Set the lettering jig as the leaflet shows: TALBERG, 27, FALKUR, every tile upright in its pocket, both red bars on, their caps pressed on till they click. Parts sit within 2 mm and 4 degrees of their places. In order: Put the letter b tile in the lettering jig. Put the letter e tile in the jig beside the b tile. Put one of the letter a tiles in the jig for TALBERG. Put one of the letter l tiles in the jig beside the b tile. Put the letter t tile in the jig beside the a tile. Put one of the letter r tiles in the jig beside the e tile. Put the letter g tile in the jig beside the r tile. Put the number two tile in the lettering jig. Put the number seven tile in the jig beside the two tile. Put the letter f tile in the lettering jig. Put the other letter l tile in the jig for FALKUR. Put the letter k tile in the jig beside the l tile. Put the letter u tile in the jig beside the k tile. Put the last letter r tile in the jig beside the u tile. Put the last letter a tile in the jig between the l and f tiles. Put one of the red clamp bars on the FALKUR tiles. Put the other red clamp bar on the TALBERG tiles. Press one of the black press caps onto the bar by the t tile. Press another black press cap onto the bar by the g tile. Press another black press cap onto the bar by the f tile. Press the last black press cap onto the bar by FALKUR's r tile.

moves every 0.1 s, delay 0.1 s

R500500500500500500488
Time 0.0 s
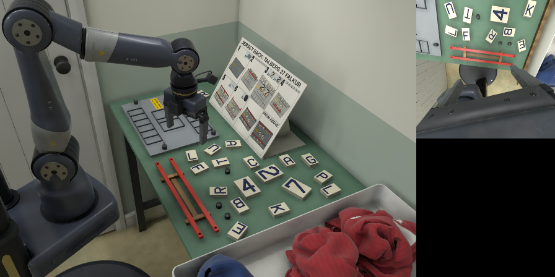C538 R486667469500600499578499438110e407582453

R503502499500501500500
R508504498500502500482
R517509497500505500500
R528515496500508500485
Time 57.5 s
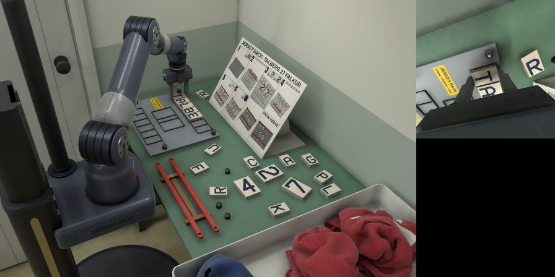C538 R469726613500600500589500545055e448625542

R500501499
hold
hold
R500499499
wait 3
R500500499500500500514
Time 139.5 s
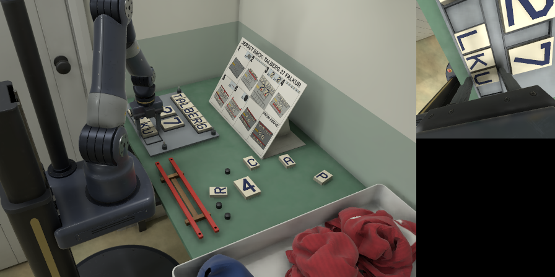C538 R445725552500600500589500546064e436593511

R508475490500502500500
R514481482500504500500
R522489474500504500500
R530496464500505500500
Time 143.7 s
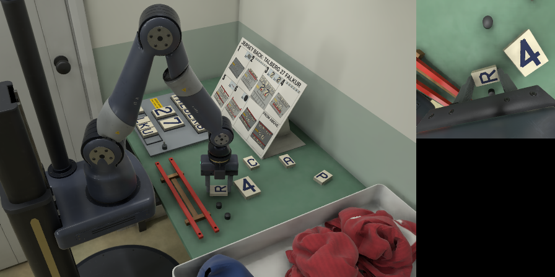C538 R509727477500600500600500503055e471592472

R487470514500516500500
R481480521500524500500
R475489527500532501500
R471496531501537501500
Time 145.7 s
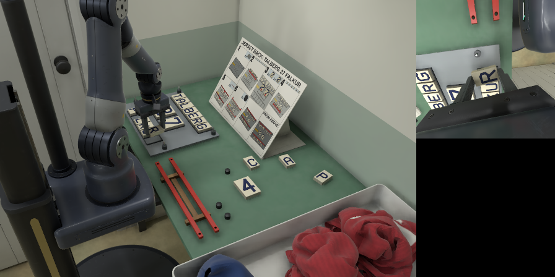C538 R452715539501600500417501444055e437586494

R496515505500506500500
R499509501
R500504499
hold
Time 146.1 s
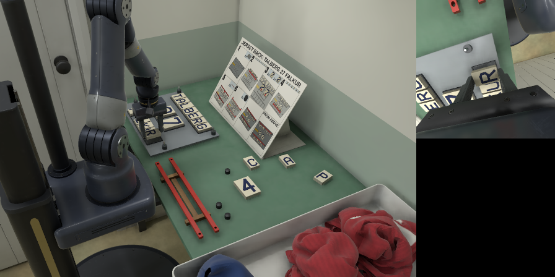C538 R449721542501600500411500454055e438589502

hold
hold
R500503499
R500506499
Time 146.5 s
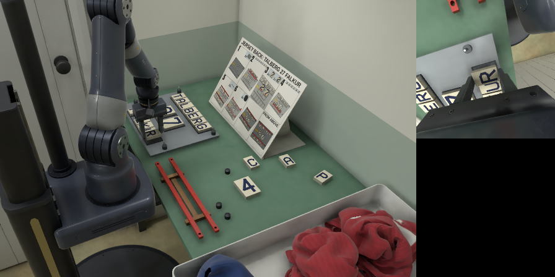C538 R449722542501600500411500454055e438589502

R500507499
R501506499
R501505499
R500504499
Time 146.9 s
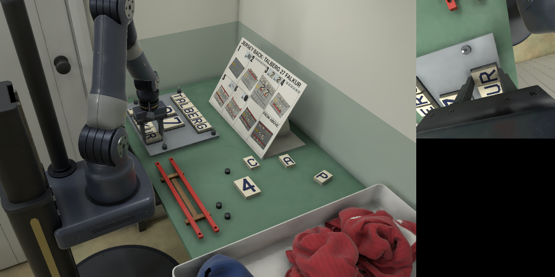C538 R449725542500600500411500454055e439590505

R500503500
hold
R500500499
R500500499
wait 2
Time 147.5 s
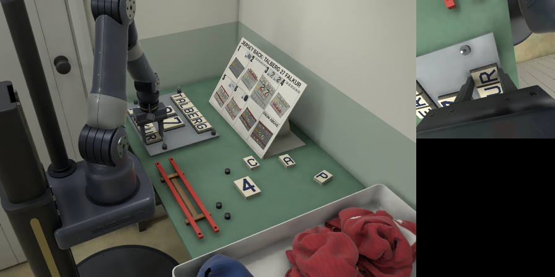C538 R449726542501600500411500454055e439591507

R500500499500500500514
R500500499500500500509
hold
hold
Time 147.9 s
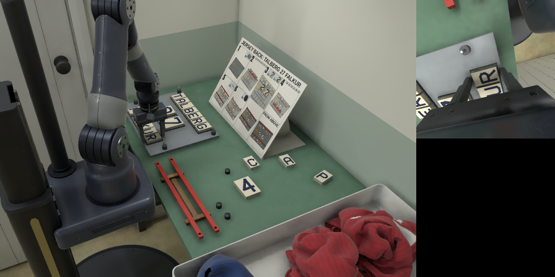C538 R449726542501600500411500454064e439591507

R500499499
hold
R500495499
R500489499
R502483497501499500512
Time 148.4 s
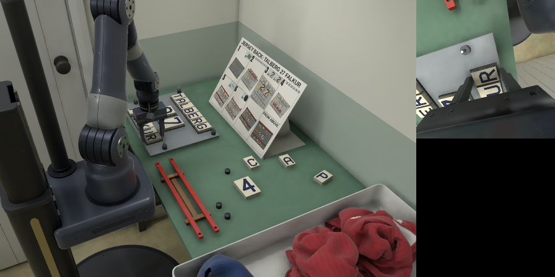C538 R449725542501600500411500454064e439591506

R505476492501498500500
R510477484500495500509
R516486475500491500500
R524495467500487500500
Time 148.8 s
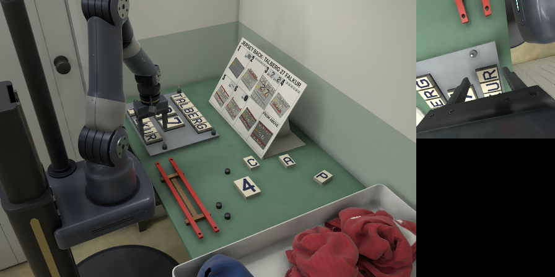C538 R452716537501600501414501449077e437586495

R531499459500484500500
R537500456500482500500
R541499456500482500500
R545500458499482499500
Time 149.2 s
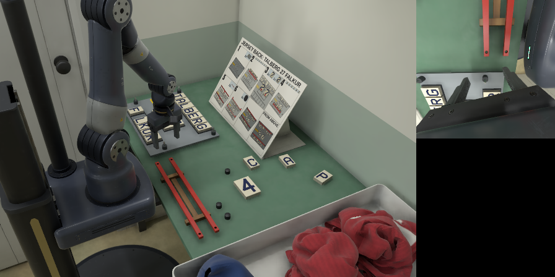C538 R467715520500600501429501429077e440584485

R547500461499481499500
R550500467499481499500
R554500470499481499500
R556500476499481499500
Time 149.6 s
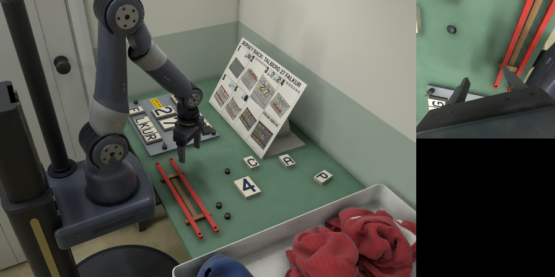C538 R488715504500600501452501412077e448584480

R558500481500481499500
R559500487500481499500
R561500493499481499500
R562500499499481499500
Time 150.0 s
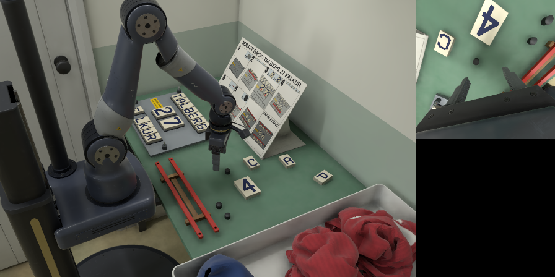C538 R513715497500600501479501402077e462589480

R561500505500481499500
R559500510500482499500
R558500514500482499500
R557500518500481499500
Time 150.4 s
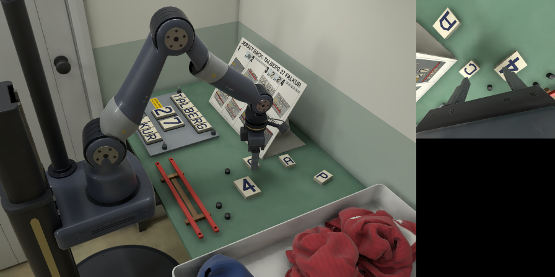C538 R540715500500600500507500400077e478598482

R554500521500482499500
R548500521500484499500
R539500519500486499500
R528502515500490499500
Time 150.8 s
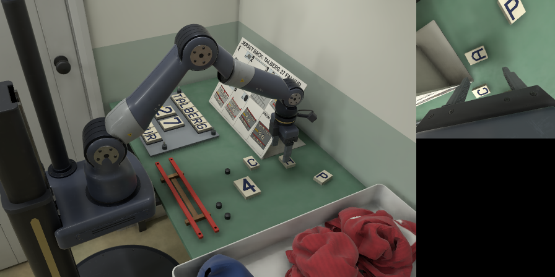C538 R563715509500600500533500406077e492610487

R517507510501494500500
R509509505501497500500
R503508501500499499500
R500505500
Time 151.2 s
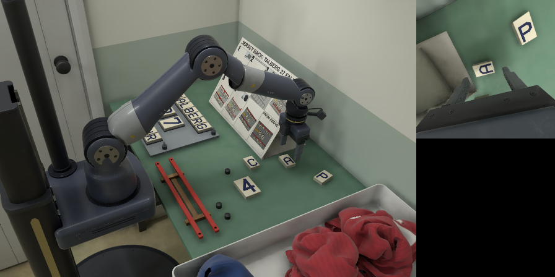C538 R570718513500600500541500409077e499619490

hold
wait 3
R499499499
hold
hold
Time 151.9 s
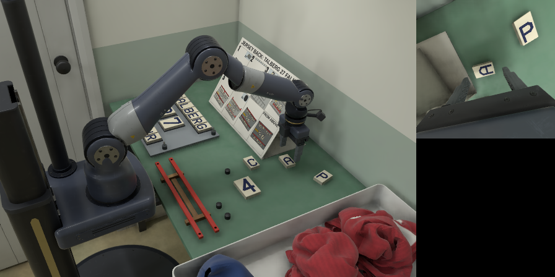C538 R569719513500600500541500409077e499619491

R499504500
R498509499
R499514499
R499516499500501500500
R499516499
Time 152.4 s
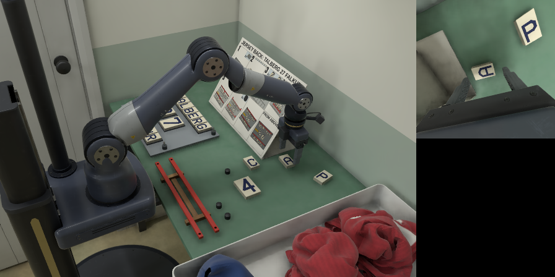C538 R569723513500600500541500409077e500621491

R499512499500500500487
R499507499
R499504500500500500472
hold
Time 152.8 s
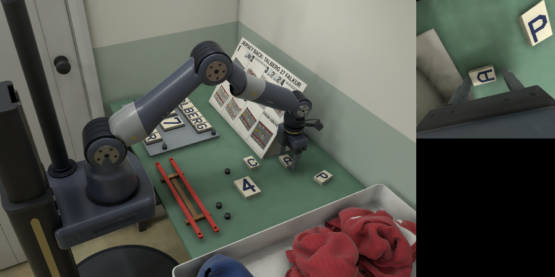C538 R569729513500600500540500408067e502624492

hold
hold
R500499499
R500493499
R498485499500500500490
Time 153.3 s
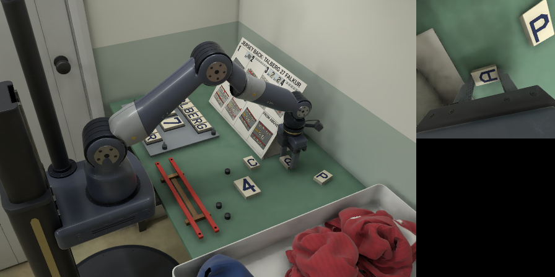C538 R569729513500600500540500408055e502624492

R493473497500501500500
R486465495500503500500
R475468490500507500500
R463478486500510500500
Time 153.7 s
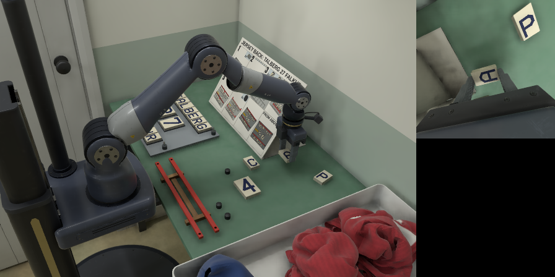C538 R566719512500600500538500408055e497617490

R452489483500512500500
R443496482500514500500
R438499484500515501500
R437499487500515501500
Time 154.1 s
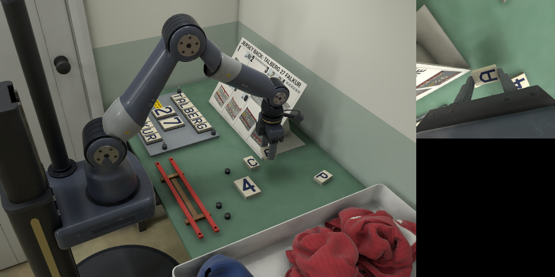C538 R546713505501600500521500402055e483601485

R436499490500516501500
R437500494500515501500
R436500499500515501500
R435500503500515501500
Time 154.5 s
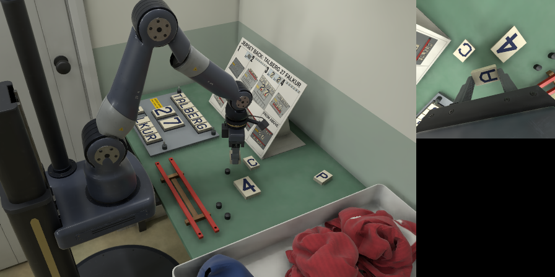C538 R519713500501600500497500400055e466591481

R437499508500515501500
R438499514500516501500
R441500520500515500500
R443500526500515501500
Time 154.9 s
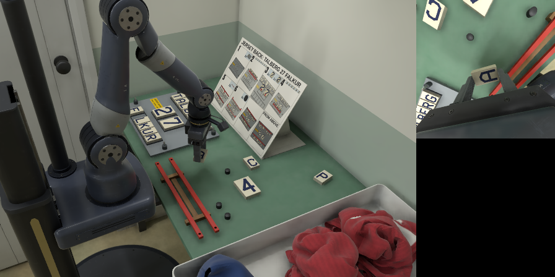C538 R491713504501600500474500404055e449585480

R445500533501515501500
R448500537501515501500
R452499542501516501500
R456499547501516501500
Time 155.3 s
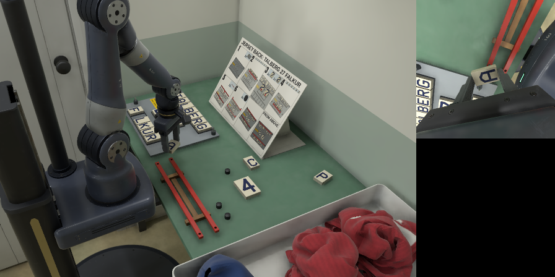C538 R467713517501600500452500412055e439583481

R460499551500515501500
R463499554500515502500
R468500556501515501500
R470500558501515501500
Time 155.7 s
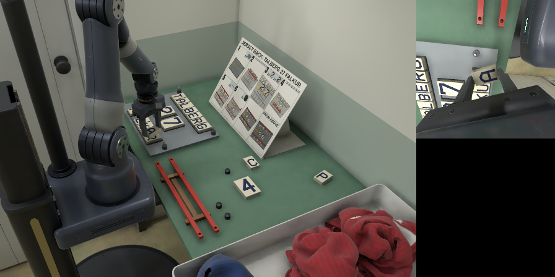C538 R448713538501600499433500426055e435585492

R473499559501515501500
R476500559501515501500
R481503552501513501500
R486507543500510500500
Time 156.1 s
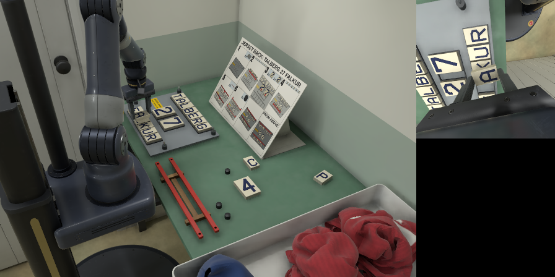C538 R436713563500600500417500444055e431591508

R491513531500507500500
R495517519501505500500
R498514509
R499509502
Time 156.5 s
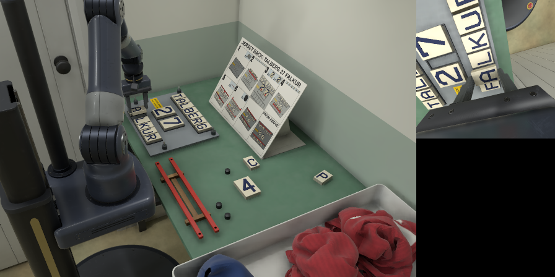C538 R431719577500600500411500454055e429598520

R500504499
hold
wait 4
R501499500
hold
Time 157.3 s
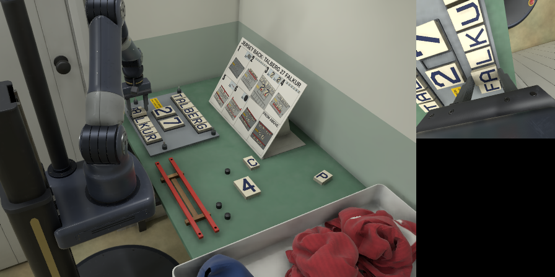C538 R431721578500600500411501454055e429599521

hold
hold
R500503499
R500506499
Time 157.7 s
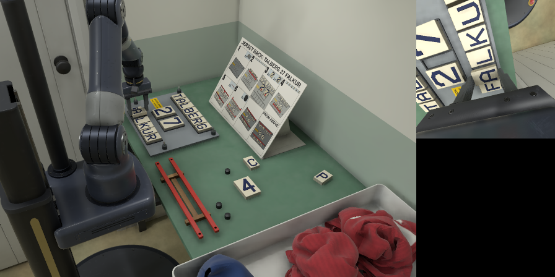C538 R431721578500600500411501454055e429599522

R500507500
R500506500
R500505499
R500504499
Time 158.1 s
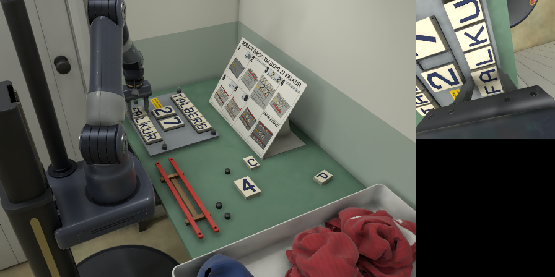C538 R431725578500600500411501454055e429601524

R500503499
R500502499
hold
hold
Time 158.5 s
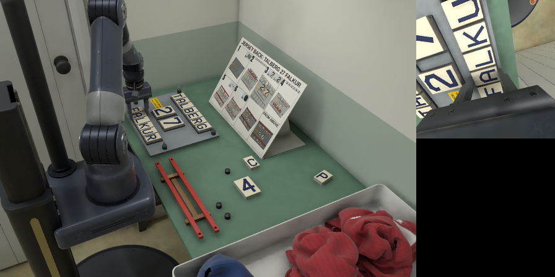C538 R431726578500600500411501454055e429601524

R500500499500500500514
R500499499500500500509
hold
hold
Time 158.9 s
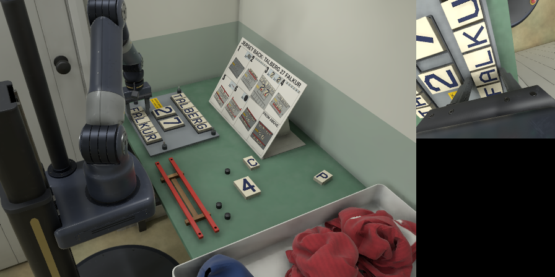C538 R431726578501600500411501454064e429601524

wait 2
R500496500
R500490499
R502482496500500500488
R504475491
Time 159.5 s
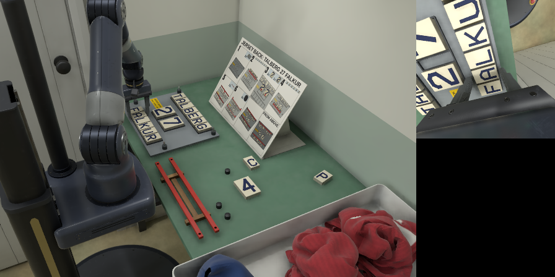C538 R431723578501600500411501454064e429600523

R509477483500500500480
R515486472
R520494462500500500486
R525498453
